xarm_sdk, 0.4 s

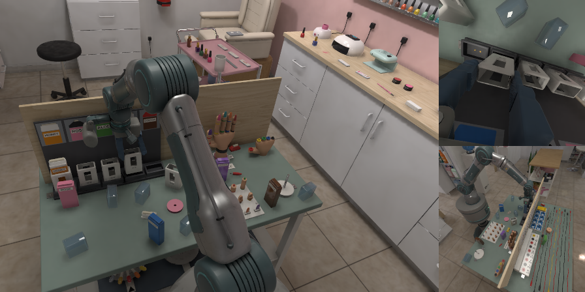R 649 -154 124, 6 -2 -100, 40 92 0, 60. Base. Camera -98 290 878, 46 -62 -63, -74 -67 12
arm.set_servo_cartesian([648.6, -154.4, 124.1, 179.9, 3.7, 156.4])
arm.set_gripper_position(567)
base.move(0.0, 0.0, 0.0)

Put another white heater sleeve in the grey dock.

arm.set_servo_cartesian([647.9, -155.4, 102.9, 180.0, 3.8, 156.4])
arm.set_gripper_position(512)
base.move(0.1, 0.1, 0.0)
